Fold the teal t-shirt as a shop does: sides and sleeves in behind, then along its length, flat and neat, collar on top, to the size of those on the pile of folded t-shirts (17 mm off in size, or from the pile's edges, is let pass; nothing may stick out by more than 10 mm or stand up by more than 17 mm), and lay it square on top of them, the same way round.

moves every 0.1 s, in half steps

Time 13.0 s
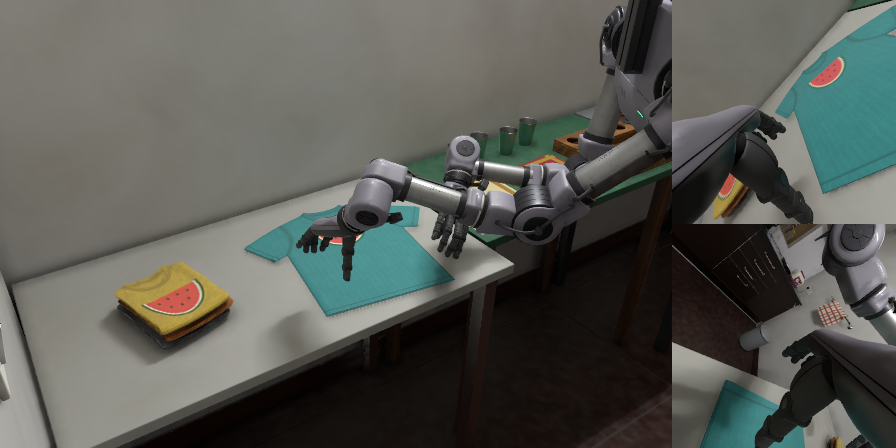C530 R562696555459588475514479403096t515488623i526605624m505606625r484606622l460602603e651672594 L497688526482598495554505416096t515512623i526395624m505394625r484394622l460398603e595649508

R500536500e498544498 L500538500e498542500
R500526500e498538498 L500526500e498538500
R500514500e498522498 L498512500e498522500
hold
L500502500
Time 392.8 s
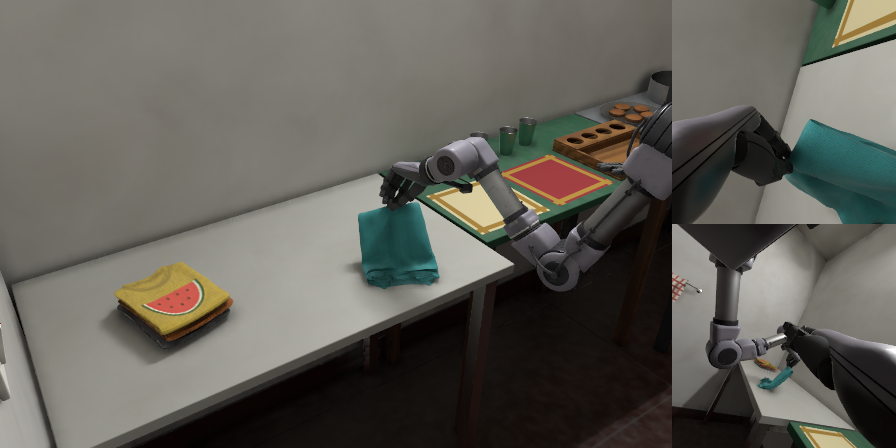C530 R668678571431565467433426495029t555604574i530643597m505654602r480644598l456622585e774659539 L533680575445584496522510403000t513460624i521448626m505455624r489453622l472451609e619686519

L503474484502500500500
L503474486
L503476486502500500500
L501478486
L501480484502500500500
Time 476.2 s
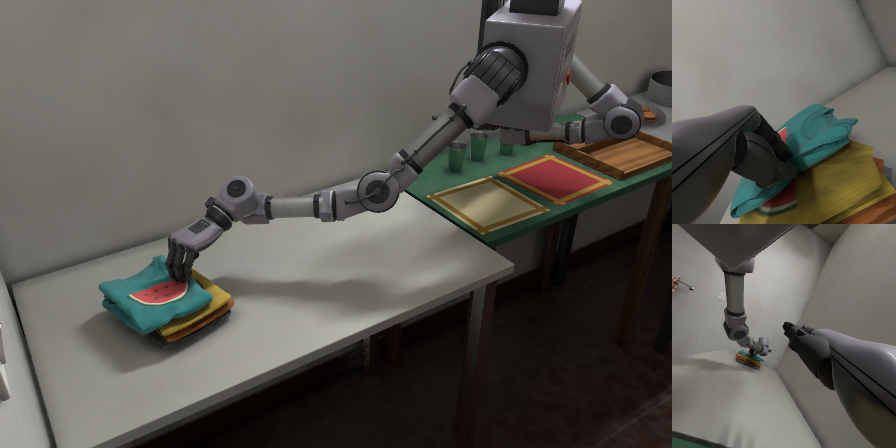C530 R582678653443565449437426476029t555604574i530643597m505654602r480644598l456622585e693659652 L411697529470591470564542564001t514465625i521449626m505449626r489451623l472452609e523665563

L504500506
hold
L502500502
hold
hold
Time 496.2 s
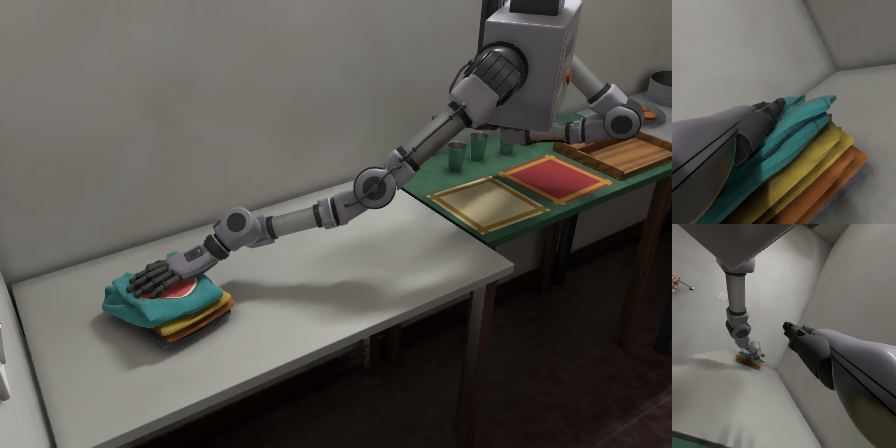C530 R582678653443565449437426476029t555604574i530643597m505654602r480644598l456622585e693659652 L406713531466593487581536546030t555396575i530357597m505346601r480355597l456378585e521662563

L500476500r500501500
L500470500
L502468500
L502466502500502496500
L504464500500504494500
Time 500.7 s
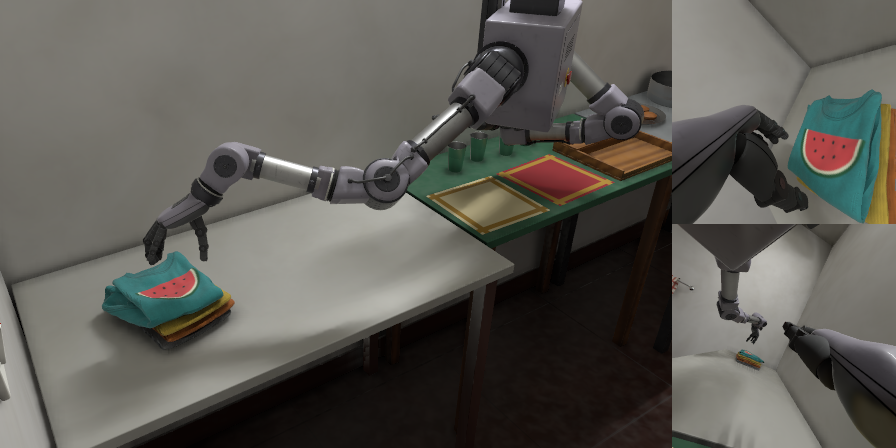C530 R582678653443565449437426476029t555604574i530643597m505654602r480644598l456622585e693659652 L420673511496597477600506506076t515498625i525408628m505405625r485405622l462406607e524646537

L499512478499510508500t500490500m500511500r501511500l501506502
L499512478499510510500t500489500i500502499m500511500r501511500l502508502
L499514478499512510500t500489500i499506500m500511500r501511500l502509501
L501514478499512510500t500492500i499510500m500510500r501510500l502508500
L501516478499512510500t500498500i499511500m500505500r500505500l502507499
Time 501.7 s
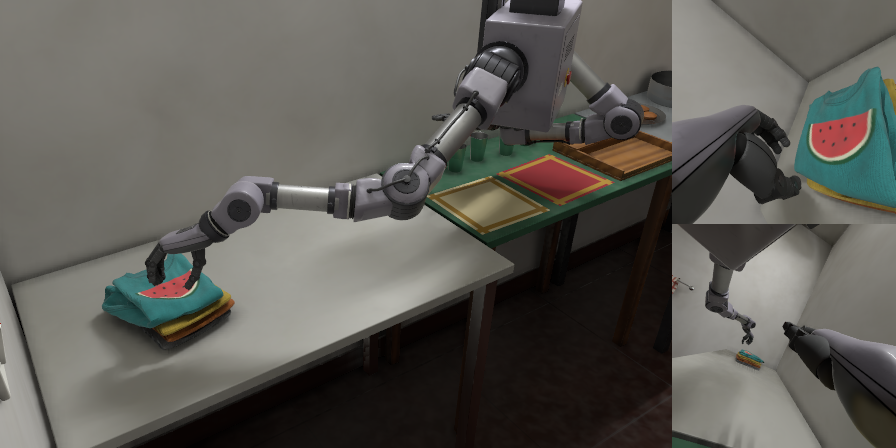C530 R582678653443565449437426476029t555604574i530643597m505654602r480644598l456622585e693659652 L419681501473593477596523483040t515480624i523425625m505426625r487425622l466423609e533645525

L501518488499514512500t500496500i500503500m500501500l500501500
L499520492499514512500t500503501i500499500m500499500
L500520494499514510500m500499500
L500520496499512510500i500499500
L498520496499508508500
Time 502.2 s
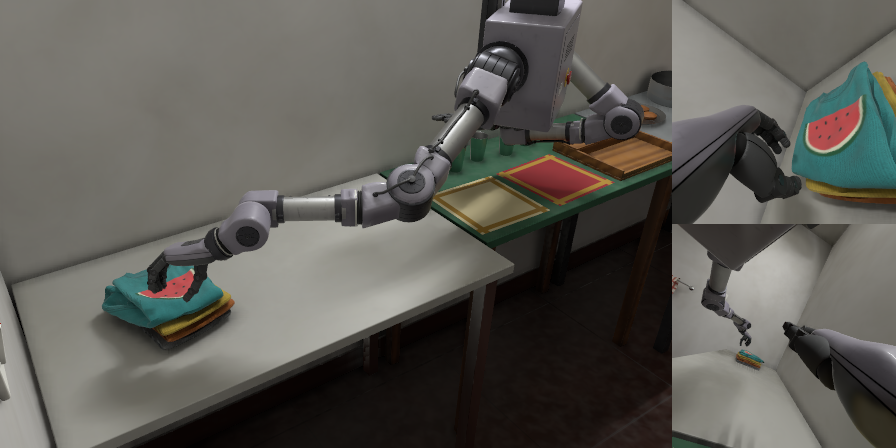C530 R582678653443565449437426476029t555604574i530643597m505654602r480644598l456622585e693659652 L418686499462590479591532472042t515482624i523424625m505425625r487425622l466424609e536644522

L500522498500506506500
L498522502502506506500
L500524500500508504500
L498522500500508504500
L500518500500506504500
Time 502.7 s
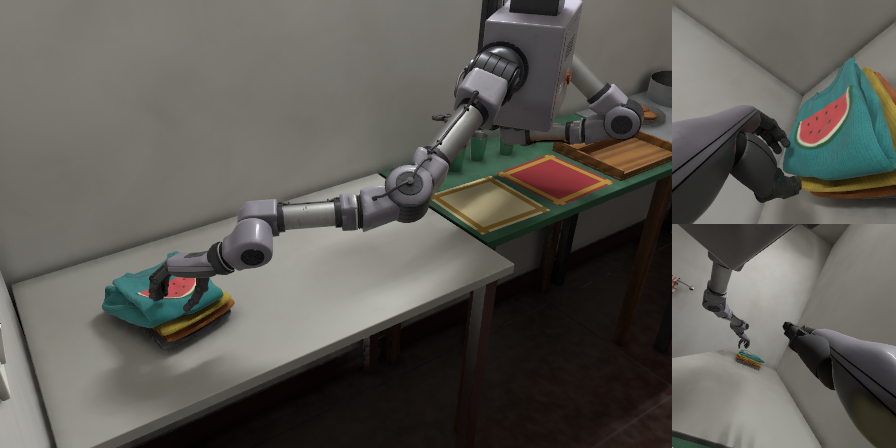C530 R582678653443565449437426476029t555604574i530643597m505654602r480644598l456622585e693659652 L417692499457588482587536466042t515482624i523424625m505425625r487425622l466424609e535645524

L500516502500506504500
L500516500
L500514500502502502500
L500510500
L500510500500500500500
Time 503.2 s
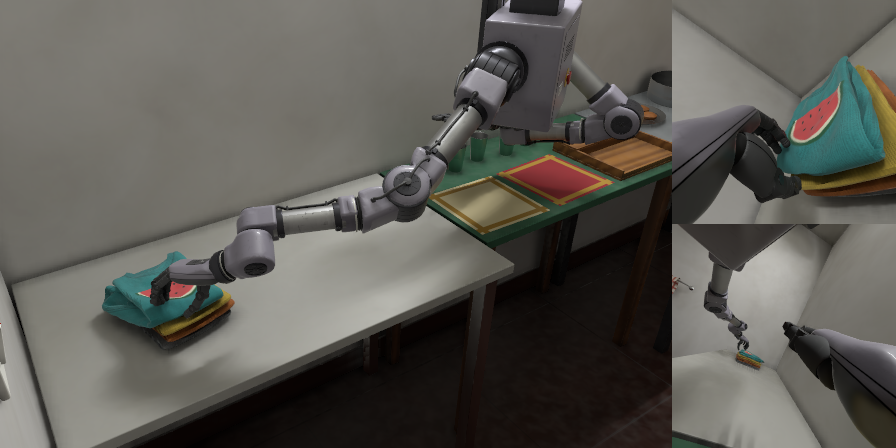C530 R582678653443565449437426476029t555604574i530643597m505654602r480644598l456622585e693659652 L418695499455588484586538465042t515482624i523424625m505425625r487425622l466424609e534646525

L500508500
L500508500
L500508500
L500506500
L500504500
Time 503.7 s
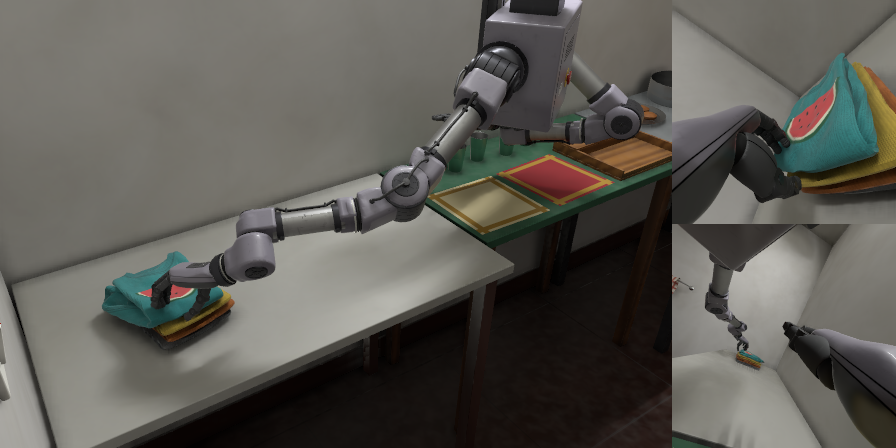C530 R582678653443565449437426476029t555604574i530643597m505654602r480644598l456622585e693659652 L418697499455588483586538464042t515482624i523424625m505425625r487425622l466424609e533647526

hold
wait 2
L498500502t500496500i500503500m500503500r500503500l501503500
L496500502t500495500i500505500m500505500r500505500l501504500
L494500502t500495500m500505500l501504500
L494502502t500495500i500505500m500505500r500505500l501504500
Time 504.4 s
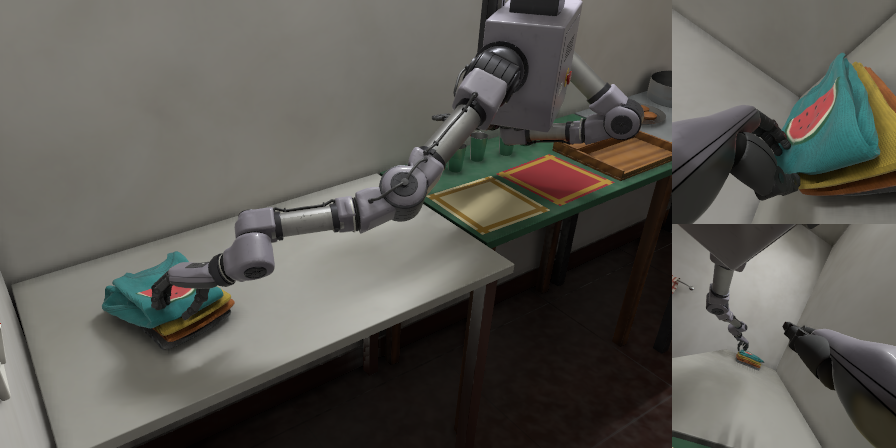C530 R582678653443565449437426476029t555604574i530643597m505654602r480644598l456622585e693659652 L417697500455588483586538465034t515477624i523429625m505429625r487429622l467428609e532647527

L494502502t500496500i500505500m500505500r500505500l501505500
L494502502t500496500i500505500m500505500r500505500l501505500
L494502502t500495500i500505500m500505500r500505500l501505500
L494504502t500495500i500505500m500505500r500505500l501505500
L494504502t500495500i500505500m500505500r500505500l501505500
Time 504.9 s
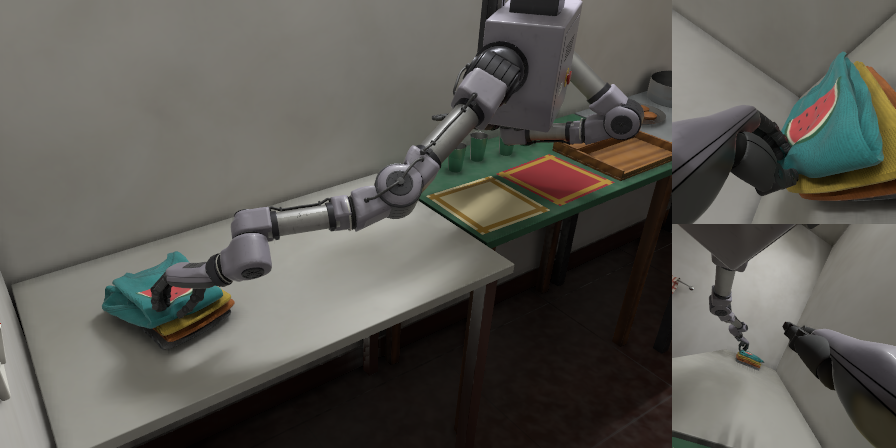C530 R582678653443565449437426476029t555604574i530643597m505654602r480644598l456622585e693659652 L415698500455588483586538465020t515471625i522436625m505437625r488436622l468435610e530647530

L494502502t500495500i500505500m500505500r500505500l501506500
L496502500t500495500i499505500m500505500r500505500l501506500
L496502500t500495500i499506500m500505500r500505500l501506500
Lt500495500i499506500m500505500r500505500l501506500
Lt500495500i499507500m500505500r500505500l501506500
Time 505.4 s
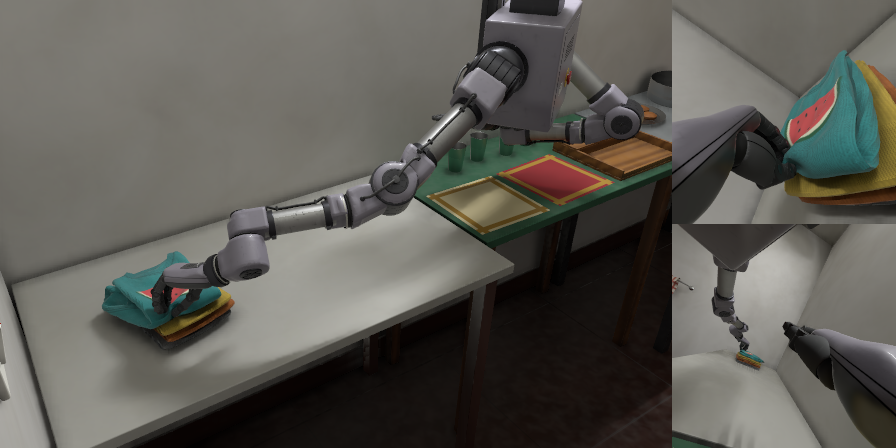C530 R582678653443565449437426476029t555604574i530643597m505654602r480644598l456622585e693659652 L414698501455588483586538465005t515464625i521443626m505444625r488444622l470444610e528646531

Lt500494500i499507500m500505500r500505500l501506500
Lt500493499i499508498m500506499r500505500l501506500
Lt500491499i499508498m500506499r500505500
Lt501488496i499508497m500504498r500505500
Lt503471489i499515494m500508496
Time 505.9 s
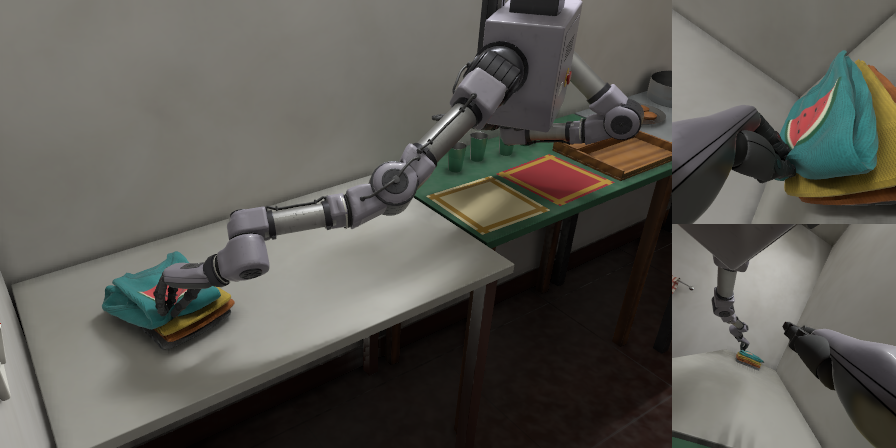C530 R582678653443565449437426476029t555604574i530643597m505654602r480644598l456622585e693659652 L414698501455588483586538465001t514463626i521448626m505448627r489452622l472452610e528646531

Lt506458479i498524489m500513493
Lt507455475i498527487m500514492
hold
hold
L502498502
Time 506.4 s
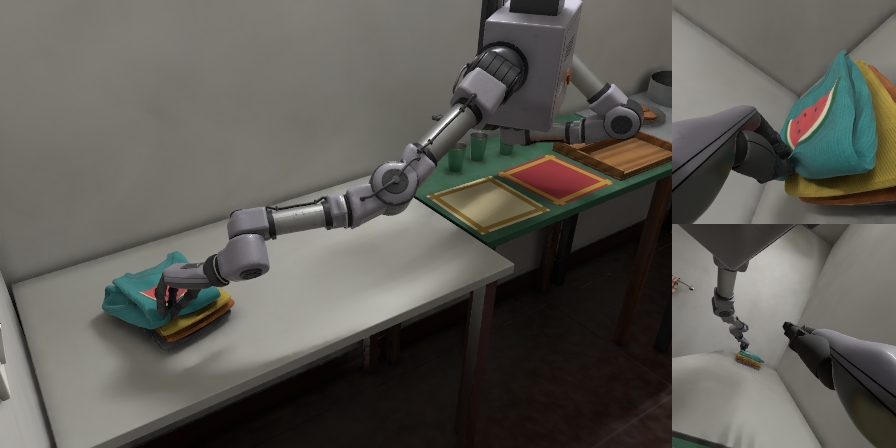C530 R582678653443565449437426476029t555604574i530643597m505654602r480644598l456622585e693659652 L414698501455588483586538465000t514463626i521449626m505447627r489453622l472452610e528646531

hold
L504498500500498500500
L504496500
L506498500500496500500
L506498500
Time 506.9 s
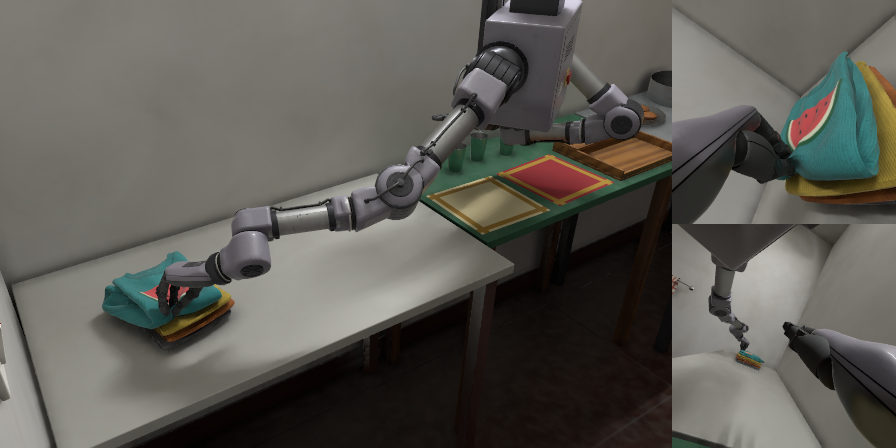C530 R582678653443565449437426476029t555604574i530643597m505654602r480644598l456622585e693659652 L415698501455588482586538466000t514462626i521449626m505447627r489453622l472452610e531647529

L508500501500496500500
L508498501
L506500502500496500500
L506500502
L506502502500498500500
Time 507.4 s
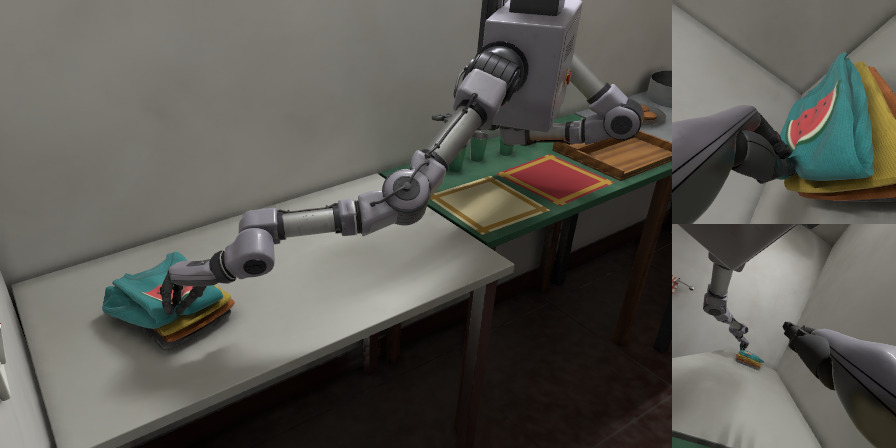C530 R582678653443565449437426476029t555604574i530643597m505654602r480644598l456622585e693659652 L417697501456588481587537469000t514462626i521449626m505447627r489453622l472452610e534649527

L506500502500498500500
L506500502500496500500
L506500502
hold
hold
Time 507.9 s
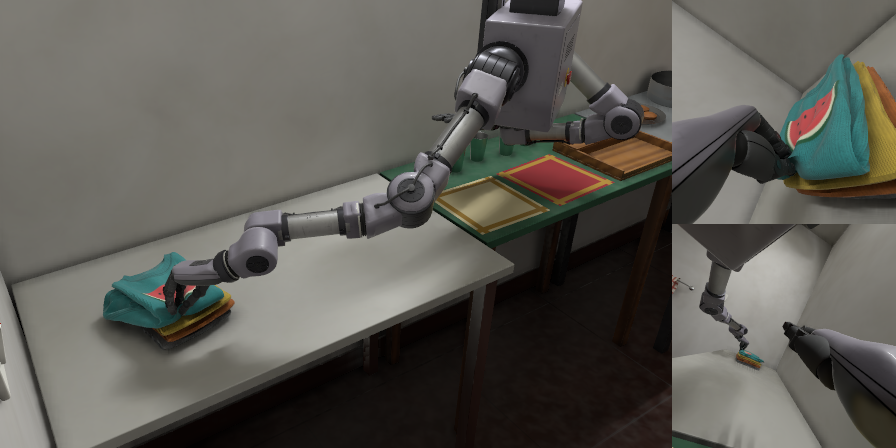C530 R582678653443565449437426476029t555604574i530643597m505654602r480644598l456622585e693659652 L418697501456588480588538470000t514462626i521449626m505447627r489453622l472452610e537650525

hold
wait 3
L500500502
L502500502
L504500504
L504500504
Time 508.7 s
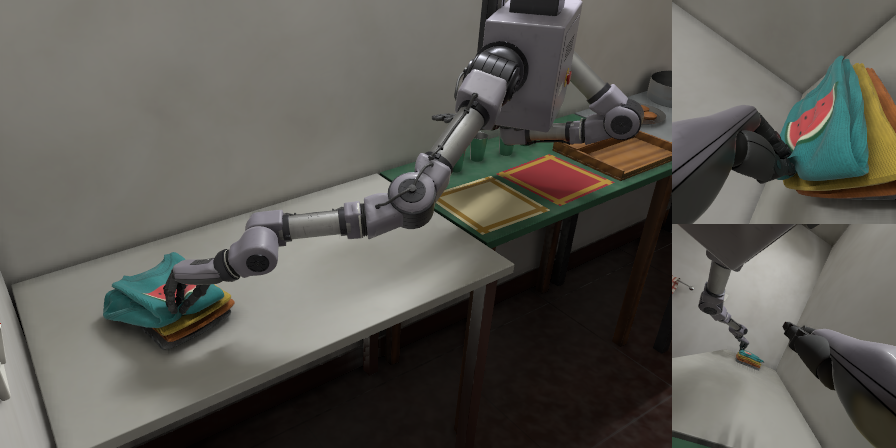C530 R582678653443565449437426476029t555604574i530643597m505654602r480644598l456622585e693659652 L419697502456588480588538470000t514462626i521449626m505447627r489453622l472452610e538650525

L504502504
hold
hold
hold
Lt506462481i498519491m500509495r500494502l499495501
Lt501494498i501491502m500484502r498477505l496479503
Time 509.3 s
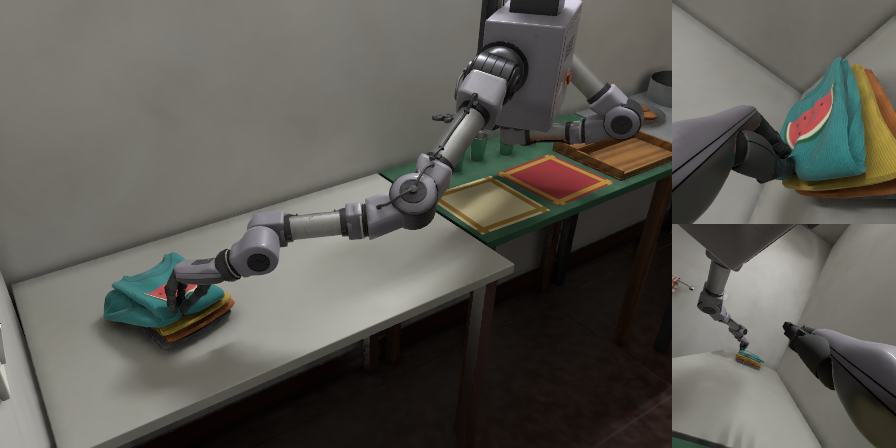C530 R582678653443565449437426476029t555604574i530643597m505654602r480644598l456622585e693659652 L419697502456588480588538470000t514462626i521448626m505446627r489450623l471449610e538650524

Lt501535501i503464503m500460502r496455503l492460499
Lt501552498i505451499m500450499r495449498l491458495
Lt501551496i504459496m500462496l494472493
Lt500525495i502477495m500482496
Lr499494498l498493497
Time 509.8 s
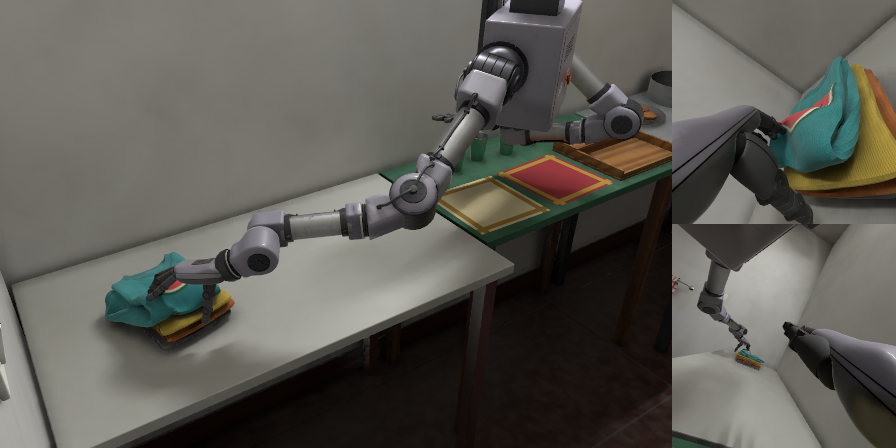C530 R582678653443565449437426476029t555604574i530643597m505654602r480644598l456622585e693659652 L419698502456588480588538470096t515512623i526396625m505394625r484395622l461403606e538650524

Lt500501500r500498499l499494497
hold
hold
hold
hold
L502500500
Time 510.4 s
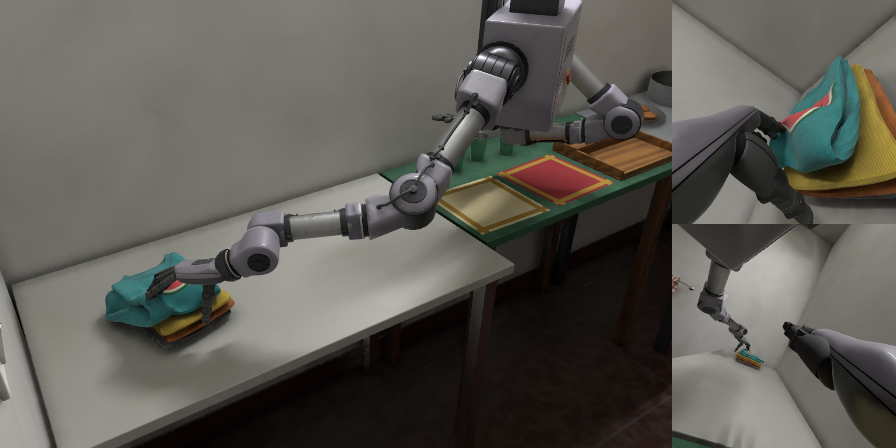C530 R582678653443565449437426476029t555604574i530643597m505654602r480644598l456622585e693659652 L419698502456588480588538470096t515512623i526394624m505394625r484394622l460398603e538650524

L506500500
L510500497
L510500495
L508498497
L508498497
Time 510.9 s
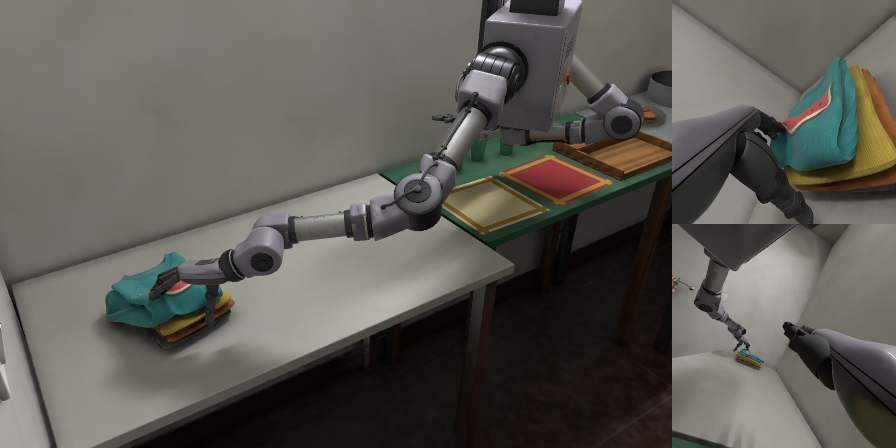C530 R582678653443565449437426476029t555604574i530643597m505654602r480644598l456622585e693659652 L421697502456588480588538470096t515512623i526394624m505394625r484394622l460398603e541649522

L508498497
L506496498
L506492498
L506490498
L504486500
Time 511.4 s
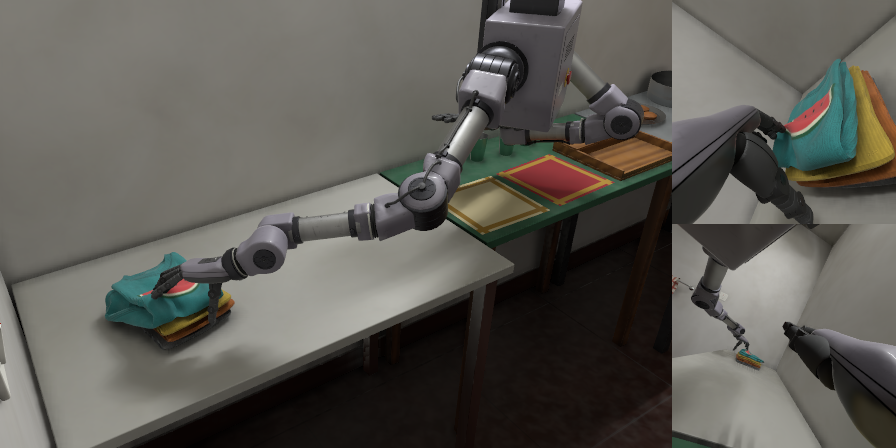C530 R582678653443565449437426476029t555604574i530643597m505654602r480644598l456622585e693659652 L423696501456588480588537470096t515512623i526394624m505394625r484394622l460398603e543647519

L502480500
L500474500
L500472500
L500472500
L500472500
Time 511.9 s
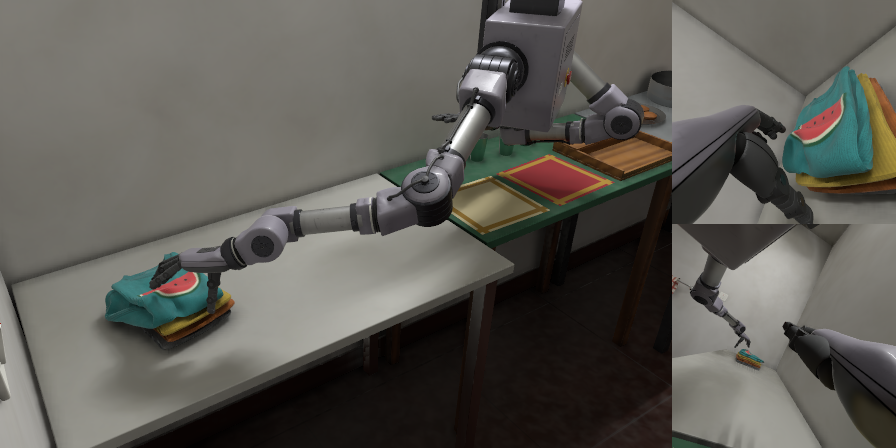C530 R582678653443565449437426476029t555604574i530643597m505654602r480644598l456622585e693659652 L423689501456588480588538470096t515512623i526394624m505394625r484394622l460398603e544643516

L500472502502496496500
L498472502501492492500
L496474504501488488500
L496472506503486488500
L497472508503486488500
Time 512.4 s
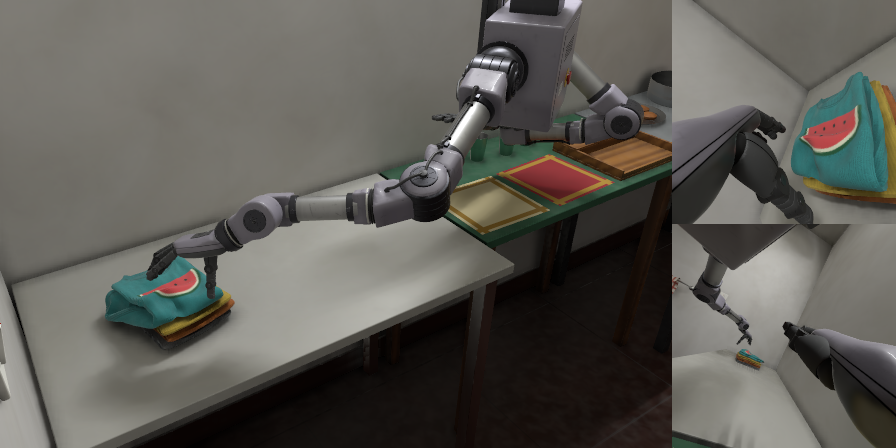C530 R582678653443565449437426476029t555604574i530643597m505654602r480644598l456622585e693659652 L423682502465591478593530479096t515512623i526394624m505394625r484394622l460398603e543639515

L497472508501486488500
L495474512501486486500
L493476514501484486500
L493478516501486486500
L495480516501486488500
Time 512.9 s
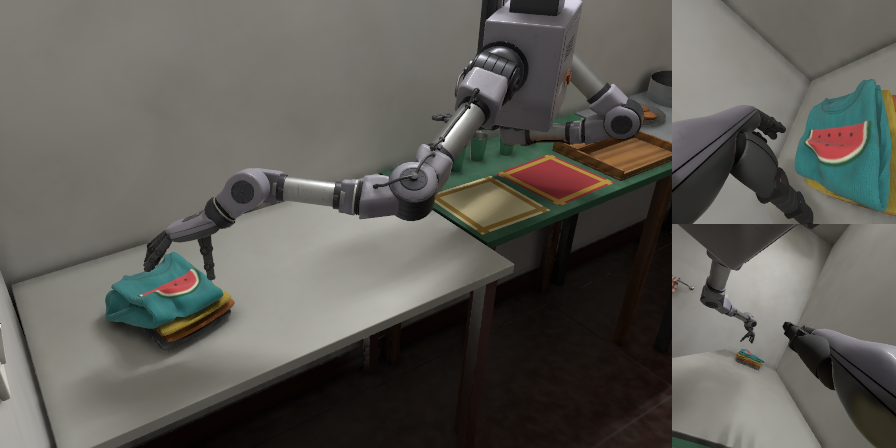C530 R582678653443565449437426476029t555604574i530643597m505654602r480644598l456622585e693659652 L422676505480595476598519492096t515512623i526394624m505394625r484394622l460398603e537642520

L495484518501486488500
L493486518503486488500
L493486520503488488500
L493488520501488488500
L493492520499488490500
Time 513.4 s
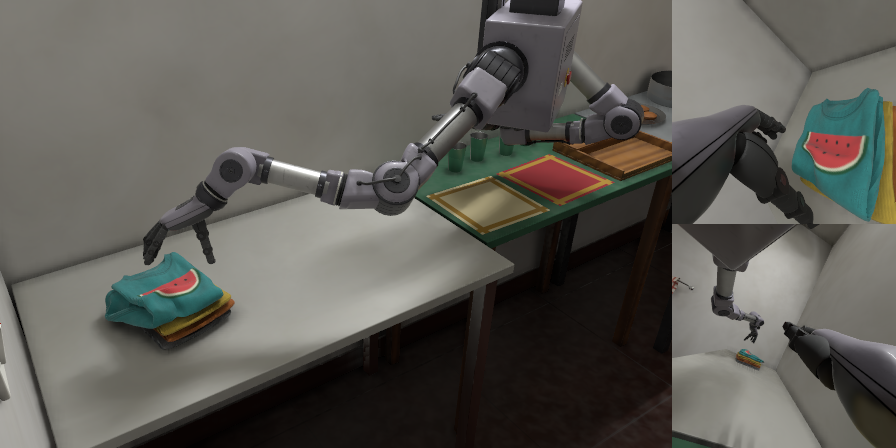C530 R582678653443565449437426476029t555604574i530643597m505654602r480644598l456622585e693659652 L421672510492597477600509504096t515512623i526394624m505394625r484394622l460398603e528645530

L493494520501490490500
L495496518501490490500
L495498516501492492500
L497500514500494494500
hold
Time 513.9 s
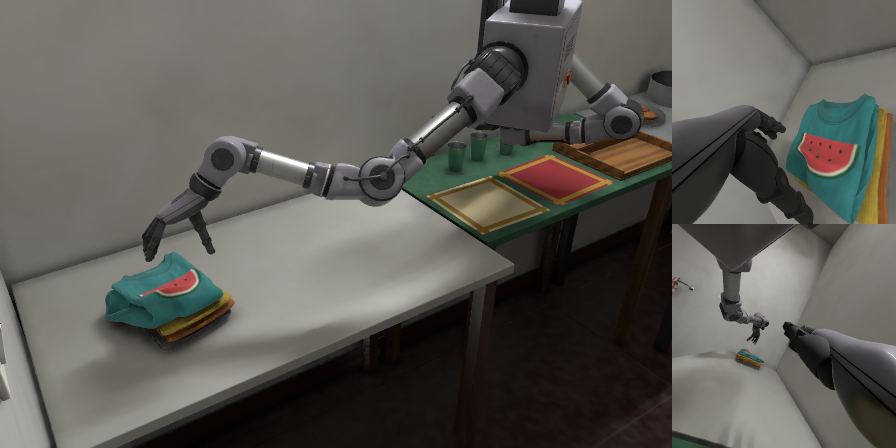C530 R582678653443565449437426476029t555604574i530643597m505654602r480644598l456622585e693659652 L420672514501597478599502511096t515512623i526394624m505394625r484394622l460398603e521646539

hold
hold
hold
Lt505497501i500498499
Lt534476502i501491496m500492499r500497499
Lt557446489i503475486m500480496r499488496l499495497
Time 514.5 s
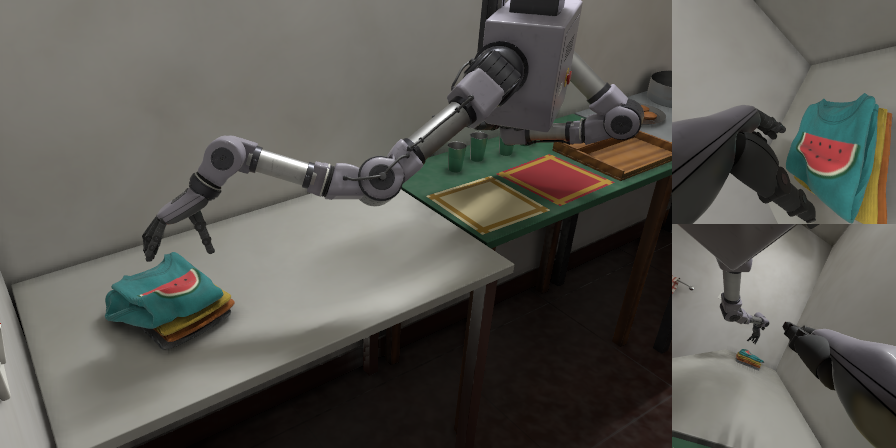C530 R582678653443565449437426476029t555604574i530643597m505654602r480644598l456622585e693659652 L420672514501597477599502511096t525507625i526393624m505392625r484393622l460398603e521646540

Lt553420469i504466476m500462484r498475488l498492494
Lt515412454i503472477m500464480r497472484l497486489
Lt486435462m500480486r498481487l497486487
Lm500490490r499490492
Lr499493492
